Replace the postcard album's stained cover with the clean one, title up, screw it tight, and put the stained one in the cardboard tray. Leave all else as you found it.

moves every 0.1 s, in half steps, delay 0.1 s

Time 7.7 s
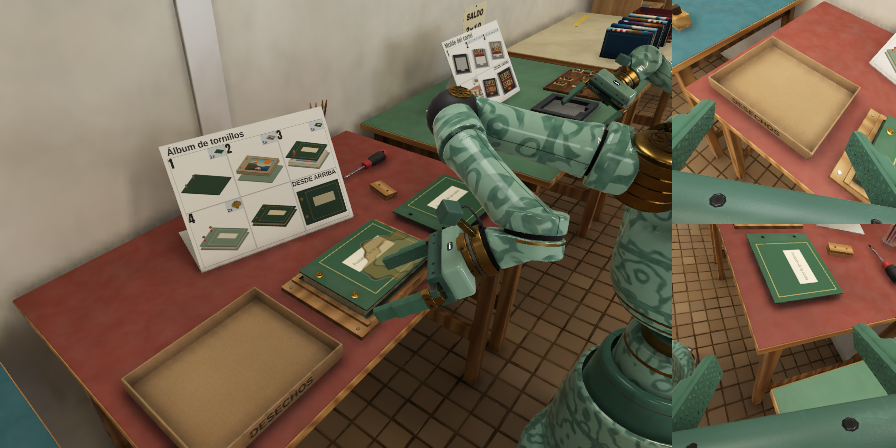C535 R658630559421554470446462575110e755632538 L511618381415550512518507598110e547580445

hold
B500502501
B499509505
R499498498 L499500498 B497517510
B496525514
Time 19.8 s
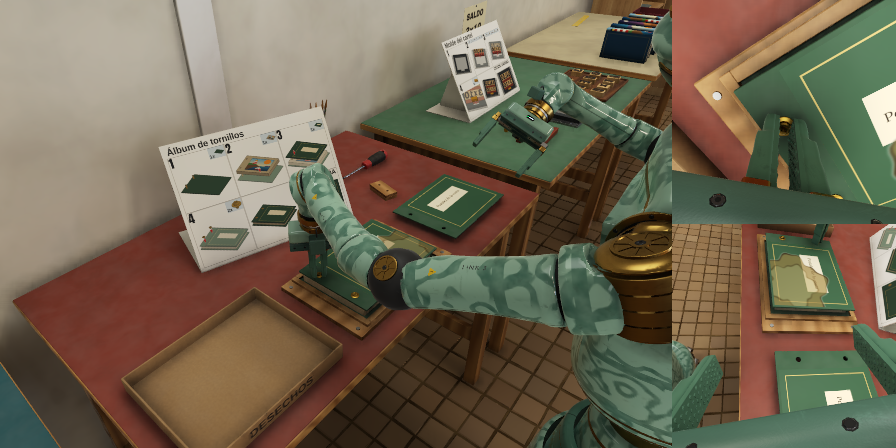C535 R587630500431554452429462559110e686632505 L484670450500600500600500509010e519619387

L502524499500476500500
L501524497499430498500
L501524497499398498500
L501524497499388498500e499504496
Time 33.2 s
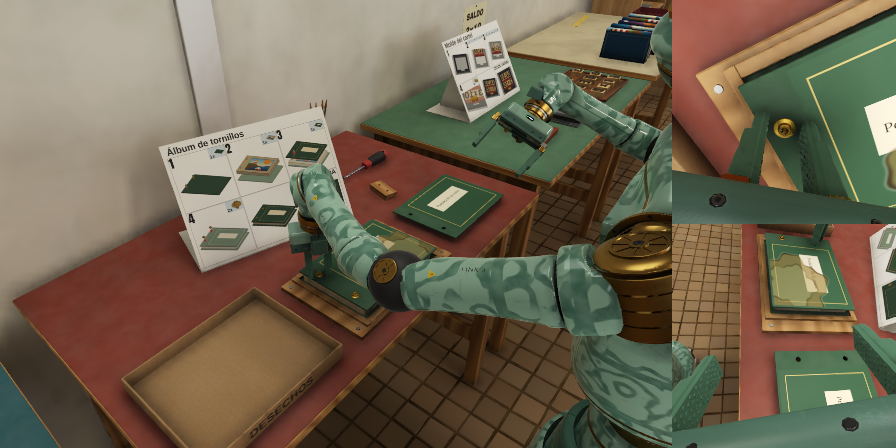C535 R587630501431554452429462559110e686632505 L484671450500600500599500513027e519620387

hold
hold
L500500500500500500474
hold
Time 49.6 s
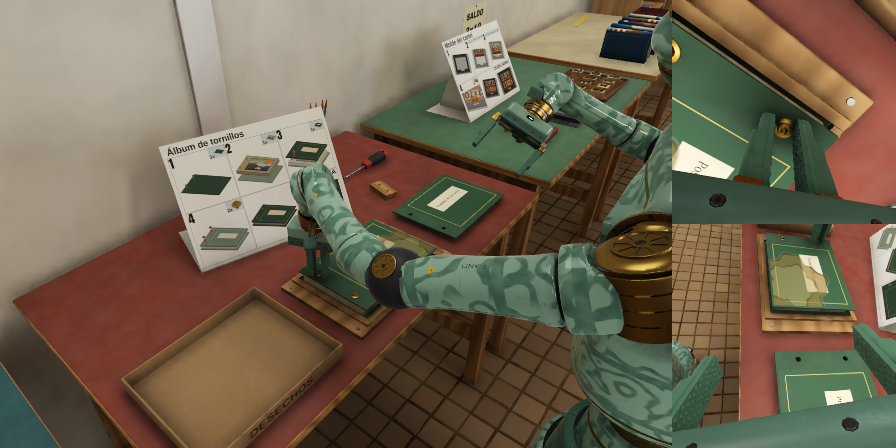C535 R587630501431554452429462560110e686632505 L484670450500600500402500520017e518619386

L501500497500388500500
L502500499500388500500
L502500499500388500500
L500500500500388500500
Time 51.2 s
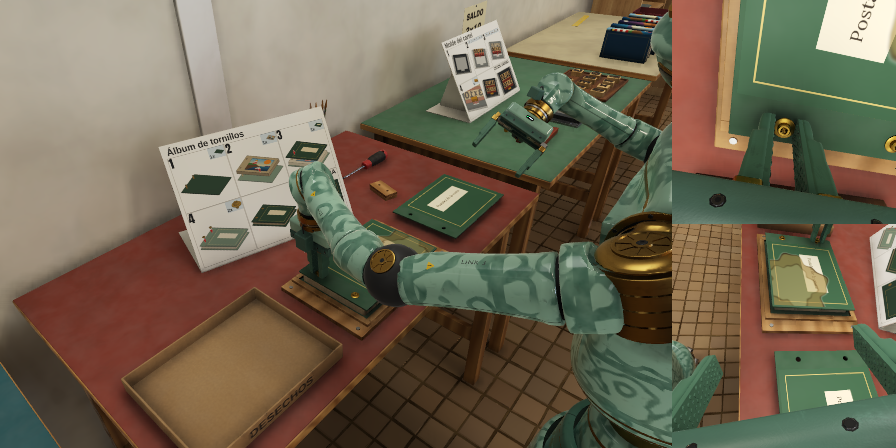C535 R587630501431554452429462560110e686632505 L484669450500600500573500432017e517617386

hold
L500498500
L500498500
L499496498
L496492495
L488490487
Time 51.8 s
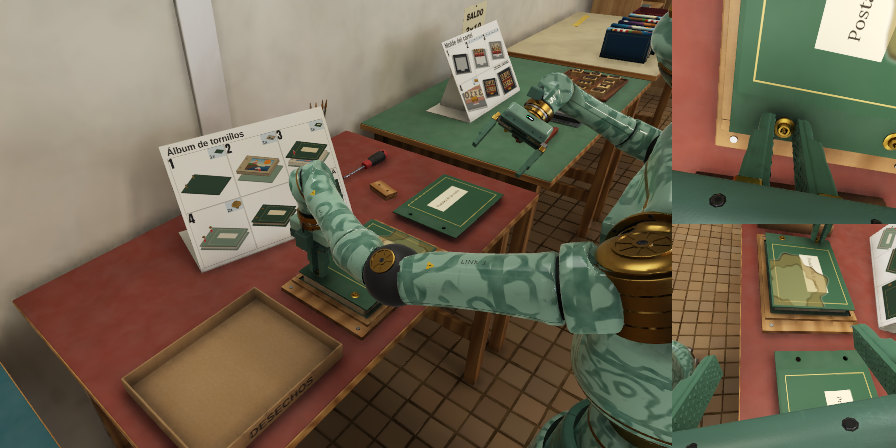C535 R587630501431554452429462559110e686632505 L484669450500600500573500432017e517617386

L477490474500498500500
L470500465
L470514465
L477528472500498500500
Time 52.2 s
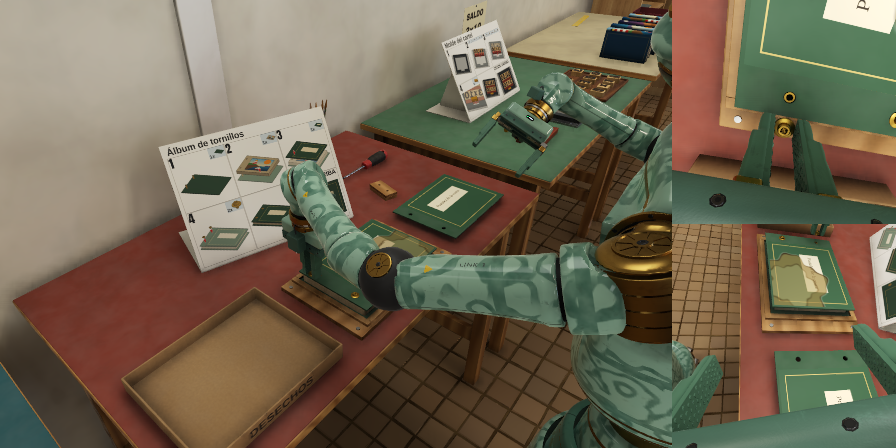C535 R587630501431554452429462559110e686632505 L480667446500600500574500433017e515616382

L487536485
L496536495
L499528498
L500516500
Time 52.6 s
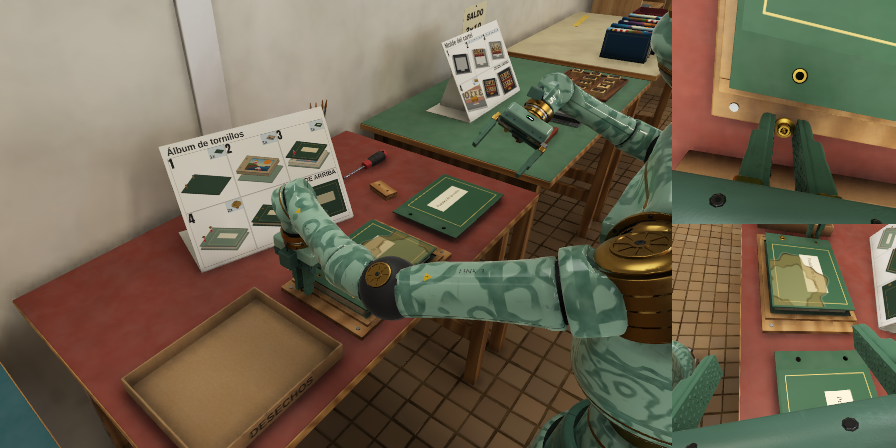C535 R587630501431554452429462560110e686632505 L476675442501600500574499433017e515619381

L502508499
hold
hold
hold
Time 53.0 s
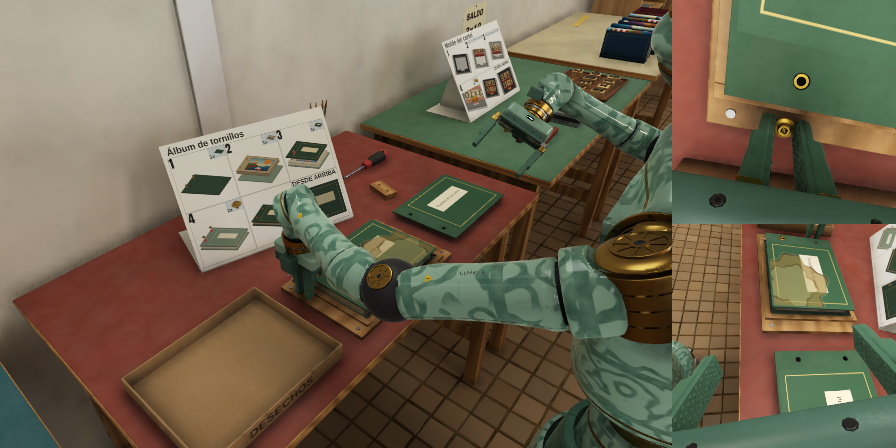C535 R587630501431554452429462559110e686632505 L476677442500600500574500433017e516620381

L499502498500500500510
hold
L500500500
hold
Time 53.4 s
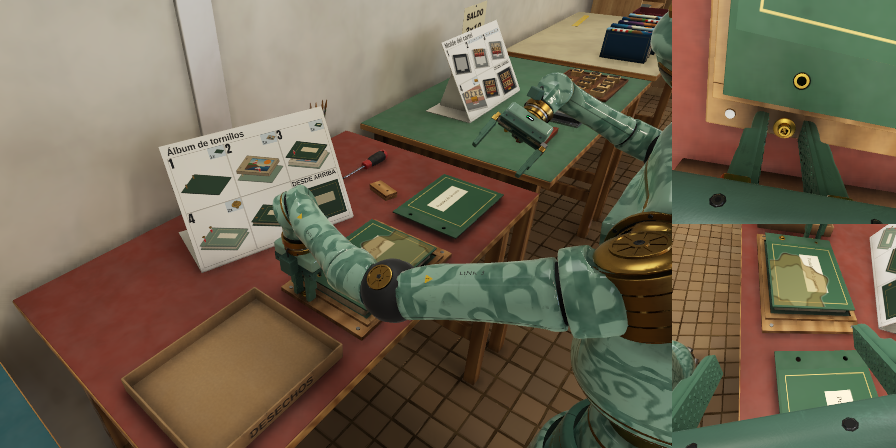C535 R587630501431554452429462560110e686632505 L476677442500600500574500433027e516620381

L502494499
L502488499
L501474497500504500500
L506458498500508500500
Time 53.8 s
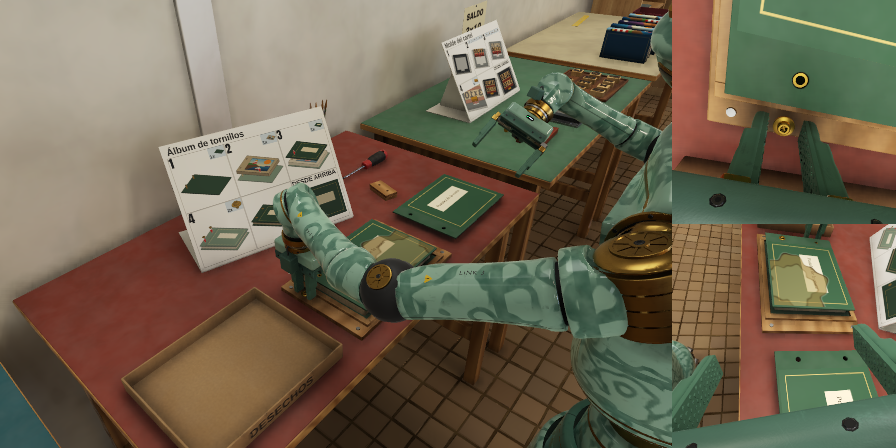C535 R587630501431554452429462559110e686632505 L477676442500600500574500433027e516619381

L515448495500516500500
L526448490500526500500
L538458486500532500500
L550472485500536500500
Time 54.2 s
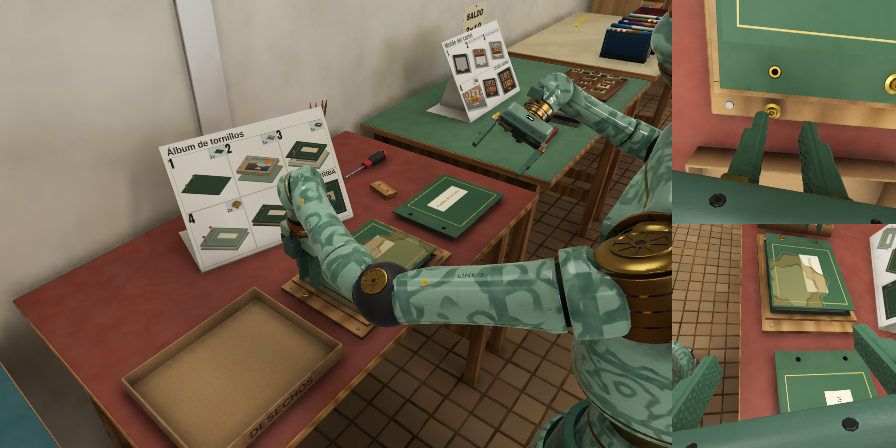C535 R587630501431554452429462559110e686632505 L481665441500600500564500423027e513618377

L559486482499536498500
L565496480499536498500
L565500480499536498500
L563500480499534498500
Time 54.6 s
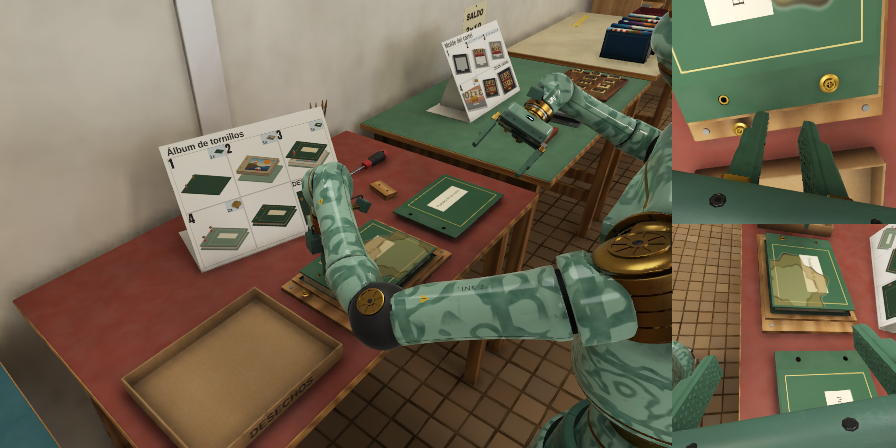C535 R587630501431554452429462559110e686632505 L493663437499600501541501409027e511619368

L553500483497528499500
L538500488497520499500
L523502493499536498500
L509500495499574498500
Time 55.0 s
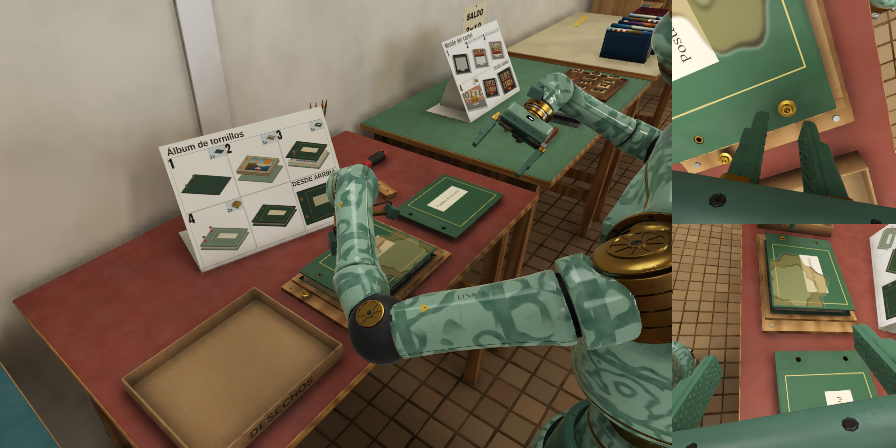C535 R587630501431554452429462559110e686632505 L503663434499600500522500402027e511621363

L501500497500600500500e508520506
L500500500500608500500
L503500501500610500500e513524509
L500498500500610500500
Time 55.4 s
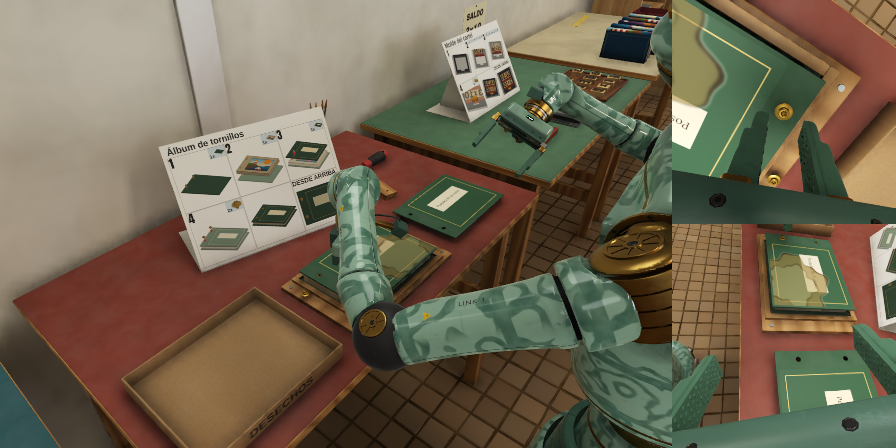C535 R587630501431554452429462560110e686632505 L503663434500600500452500413027e512624363

L499500498500610500500
L500500500500610500500
L502500499500610500500e503504503
L502498499501610502500
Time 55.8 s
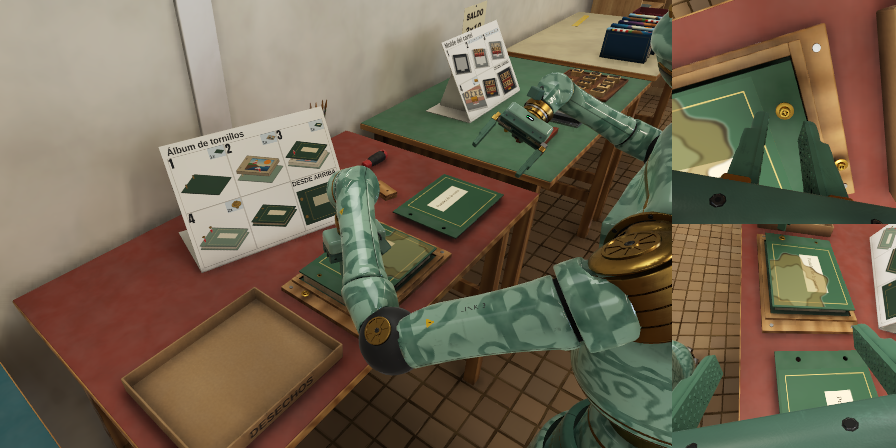C535 R587630501431554452429462559110e686632505 L503663434501600500403501476027e515628365

L502498499501610502500e500500500
L500500500500610500500
L499500498500610500500e497496499
L502500499500612500500
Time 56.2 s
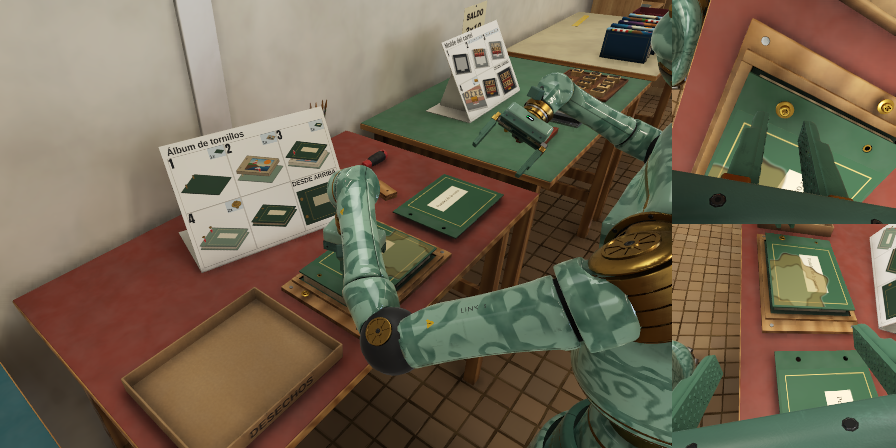C535 R587630501431554452429462560110e686632505 L503663434501600500416500554027e515629365

L500498500501610502500e497496499
L500500500501610502500
L499498498500610500500e497498499
L502498499500610500500
